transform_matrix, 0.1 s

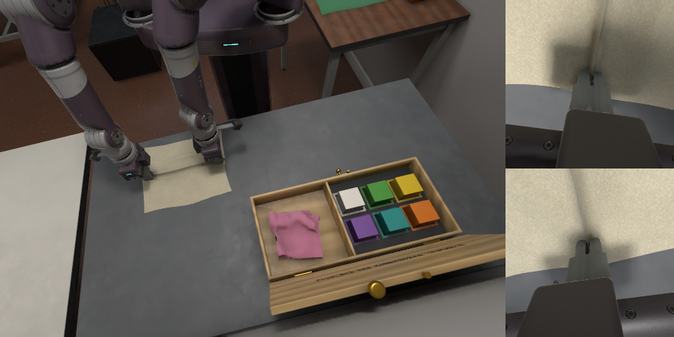R 440 -198 793, 0 0 -100, 95 30 0, 2. L 363 18 793, 0 1 -100, -95 -32 0, 2. Base. Camera 732 252 1475, -45 -15 -88, -13 99 -10
right matrix: -0.301 0.953 0.001 0.440 0.953 0.301 -0.004 -0.198 -0.004 0.000 -1.000 0.793; gripper: 0.002
left matrix: 0.318 -0.948 -0.003 0.363 -0.948 -0.318 0.006 0.018 -0.006 0.001 -1.000 0.793; gripper: 0.002
base: 0.000 0.000 0.000

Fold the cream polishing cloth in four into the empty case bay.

right matrix: -0.303 0.953 -0.004 0.439 0.953 0.303 0.000 -0.198 0.001 -0.003 -1.000 0.791; gripper: 0.005
left matrix: 0.317 -0.948 -0.009 0.362 -0.948 -0.317 0.009 0.020 -0.011 0.006 -1.000 0.790; gripper: 0.000
